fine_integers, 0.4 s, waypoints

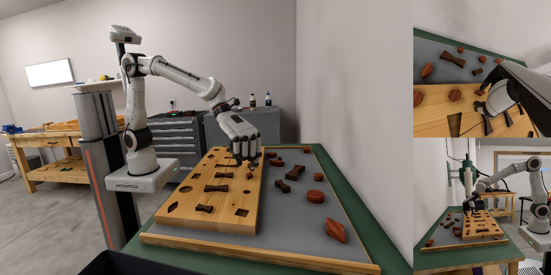R 627 -179 82, -3 2 -100, 82 -58 -4, 21, tips 22 36 177, 22 96 178, 9 61 105, -14 57 94, -30 55 85. Base. Camera 727 -876 369, -31 92 -25, 95 29 -10
62691,-17908,8220,-27607,-14289,205,2146,2175,3612,17685,2154,9641,17807,914,6135,10489,-1430,5739,9362,-3021,5530,8457,0,0,0

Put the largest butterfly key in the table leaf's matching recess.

76568,-12655,8688,-26749,-16980,-305,2143,2163,3640,17682,2137,9591,17802,904,6156,10524,-1437,5763,9340,-2976,5520,8463,-1,-3,0
